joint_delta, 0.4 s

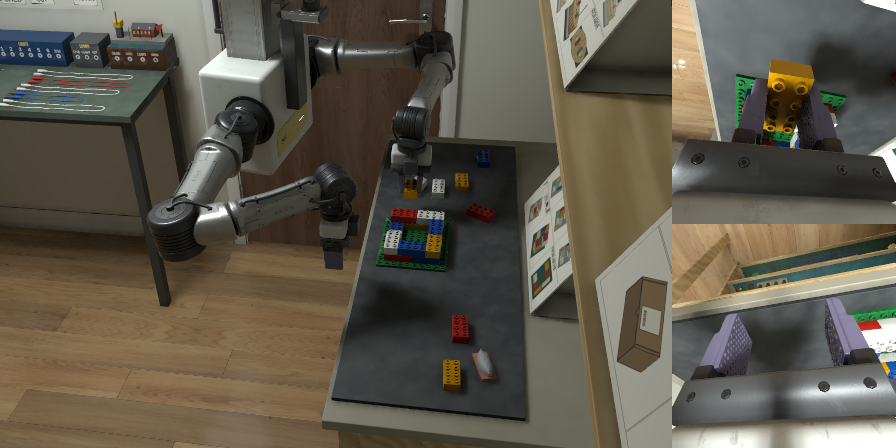R joints 72 86 -65 127 94 -97 31, 360 -422 105, 0 0 -100, -16 99 0, 70. L joints 99 5 -96 97 -82 81 13, 438 -96 91, 1 -4 -100, 98 21 0, 30. Torso joints 382. Base. Camera 829 -1657 1119, -29 76 -58, 94 33 -3

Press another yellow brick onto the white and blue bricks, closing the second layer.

R499501500501500502500500 L489332506311513527452491 B500500500
